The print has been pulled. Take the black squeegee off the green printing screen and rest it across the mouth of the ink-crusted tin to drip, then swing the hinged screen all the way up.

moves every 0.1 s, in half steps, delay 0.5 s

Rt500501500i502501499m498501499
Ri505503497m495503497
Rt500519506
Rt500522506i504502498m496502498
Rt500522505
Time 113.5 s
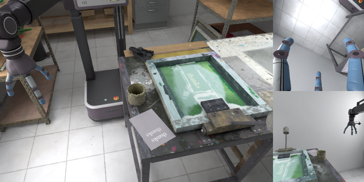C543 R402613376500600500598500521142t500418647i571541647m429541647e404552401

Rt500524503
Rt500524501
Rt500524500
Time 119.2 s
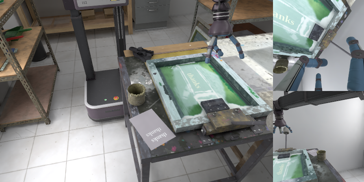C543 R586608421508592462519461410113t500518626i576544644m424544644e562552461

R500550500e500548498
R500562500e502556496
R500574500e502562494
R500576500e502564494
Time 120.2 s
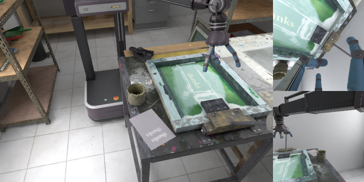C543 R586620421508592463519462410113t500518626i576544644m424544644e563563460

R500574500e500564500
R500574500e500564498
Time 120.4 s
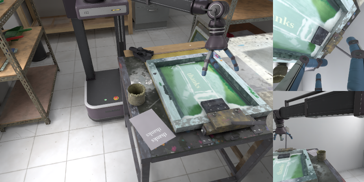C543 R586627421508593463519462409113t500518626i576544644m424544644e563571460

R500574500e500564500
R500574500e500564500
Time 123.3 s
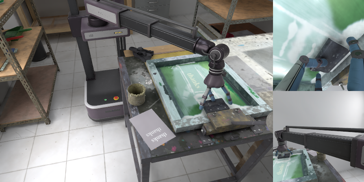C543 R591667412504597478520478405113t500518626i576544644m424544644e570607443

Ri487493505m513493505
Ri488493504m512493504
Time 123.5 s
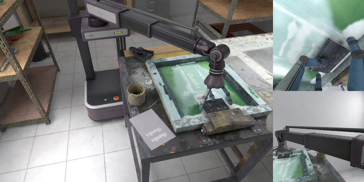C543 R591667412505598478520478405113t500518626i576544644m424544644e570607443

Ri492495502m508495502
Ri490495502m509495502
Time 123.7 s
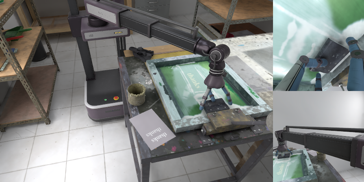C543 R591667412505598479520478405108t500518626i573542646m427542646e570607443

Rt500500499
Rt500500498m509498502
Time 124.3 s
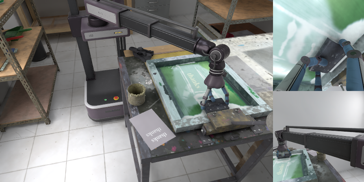C543 R591667412505598478520478405090t500518626i562534650m437534650e570607443

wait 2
R500492500e500492498
R500478500e500476498
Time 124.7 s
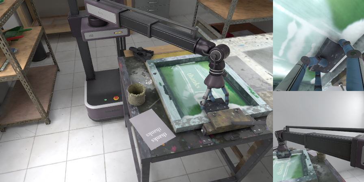C543 R591667412505597478520478405090t500517623i562534650m438534650e570607443

R500458500e500460500
R500438500e500446502
R500426500e498438504
R500420500e498436506
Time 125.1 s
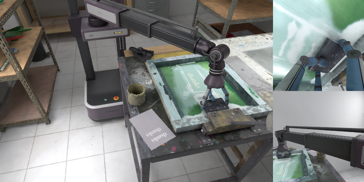C543 R591667412505597478520478405090t500517622i562534650m438534650e570607443

R500422500e498436504
R500422500e500436502
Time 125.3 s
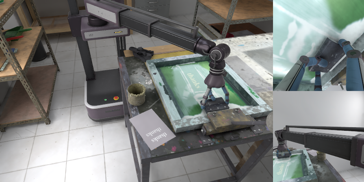C543 R591665412505598479520478405089t500517622i562533650m438534650e570605443

R500424500e500436500
R498428500e500436498
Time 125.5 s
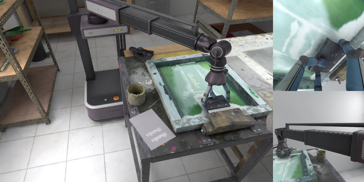C543 R591660412505597478520478405089t500517622i562533650m438534650e570600443

R498438500e502438494
hold
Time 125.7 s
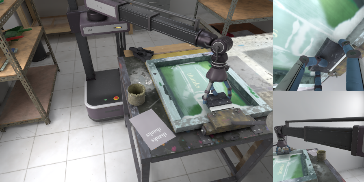C543 R591655412505597477520477405089t500517623i562533650m438534650e570595443

R500476500
hold
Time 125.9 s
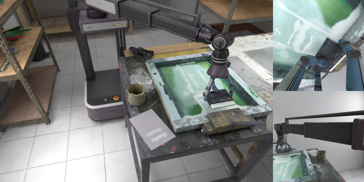C543 R591651412505597477520477405089t500517623i562533650m438534650e570592443

hold
hold
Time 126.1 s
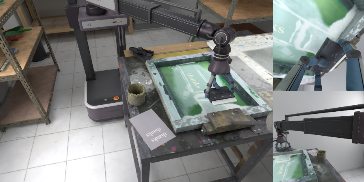C543 R591645412505597478520477405089t500517622i562533650m438534650e570585443

R482500501500492500500
R460500502502484502500
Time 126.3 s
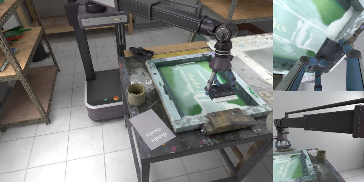C543 R591642412505598478520478405089t500517622i562533650m438534650e570583443

R428502501502470502500
R404502502504460504500
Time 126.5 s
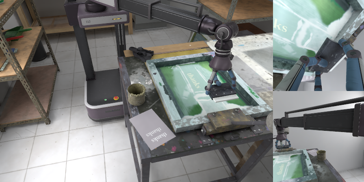C543 R591642412505598479520478405089t500517622i562533650m438534650e570582443

R388502503504454504500
R382500505504450504500
R378500503504450504500
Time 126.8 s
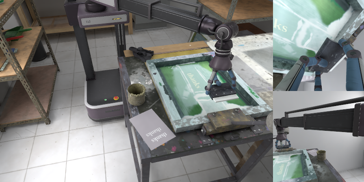C543 R590642412505598479522478405089t500517622i562533650m438534650e568582443

R378500505504448504500
R376502503504448502500
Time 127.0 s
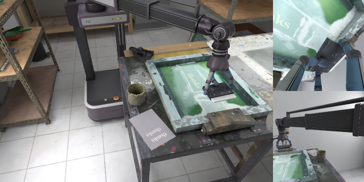C543 R586642413505598480527479406089t500517622i562533650m438534650e565582443

R378502505504448502500
R378500505504448502500
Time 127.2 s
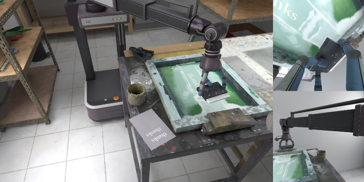C543 R576642413507598482541481411089t500517623i562533650m438534650e552582442

R378500505502450500500
R378500503502448500500
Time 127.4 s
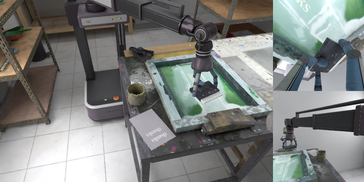C543 R567642413508598484553482417089t500517623i562533650m438534650e543582442

R378500503502448500500
R376500503502448500500
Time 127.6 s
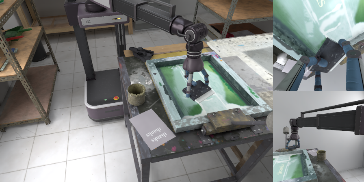C543 R560643413509599486561483423089t500517623i562533650m438534650e538582442

R376498503502448498500
R376498505500448498500
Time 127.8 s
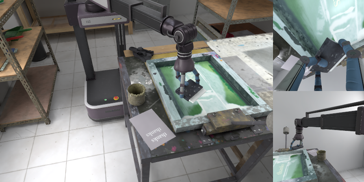C543 R548643414511599489574484434089t500517622i562533650m438534650e524582441

R378498505500448496500
R378498503500448496500
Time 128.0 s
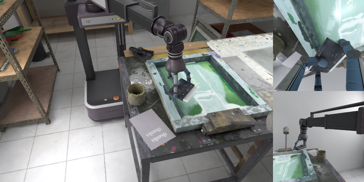C543 R539643414513599491582484445089t500517622i562533650m438534650e515582441

R378498503500448496500
R378498503500448494500
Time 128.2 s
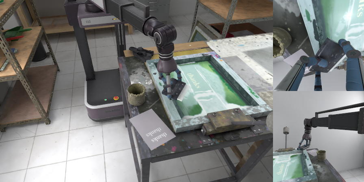C543 R530643415514599494589485456089t500517622i562533650m438534650e506582440

R380498505500450494500
R390498505498454494500
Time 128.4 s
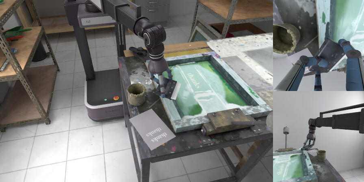C543 R520643415515599496594484469089t500517622i562533650m438534650e497582440

R404498504498460496500
R426500503498468496500
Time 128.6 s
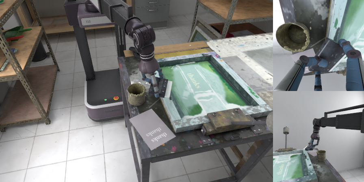C543 R511642416517599498597483482089t500517622i562533650m438534650e488582439

R444500502500476498500
R466500499500486498500
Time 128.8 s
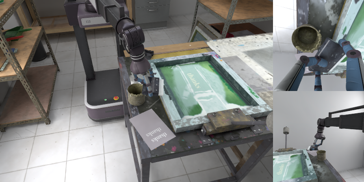C543 R502642416519598500598481495089t500517623i562533650m438534650e479582439

hold
hold
